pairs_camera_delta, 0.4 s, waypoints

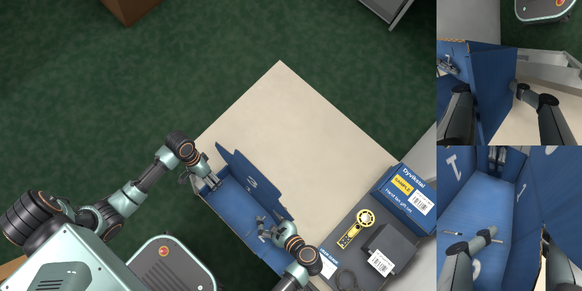R 155 225 1381, -48 -48 73, 59 -80 -14, 39, tips 0 -28 145, 12 28 147, -12 28 147. L -23 125 1413, 39 55 74, -60 -46 66, 11, tips 0 8 143, 12 -20 145, -12 -21 145. Base. Camera 2234, 0 -28 -96

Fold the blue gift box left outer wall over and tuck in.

R: position x=+0 y=+2 z=+8 rotation rx=+0.0 ry=+0.8 rz=+0.2 grip=+4 thumb thumb_x=+0 thumb_y=-6 thumb_z=+1 index index_x=+0 index_y=-4 index_z=-1 middle middle_x=+0 middle_y=+0 middle_z=+0 | L: position x=+1 y=+3 z=+9 rotation rx=-0.2 ry=-0.2 rz=+0.0 grip=-11 thumb thumb_x=+0 thumb_y=-17 thumb_z=-8 index index_x=+0 index_y=+13 index_z=-4 middle middle_x=+0 middle_y=+13 middle_z=-4 | base forward=+0 left=+0 turn_left=+0.0
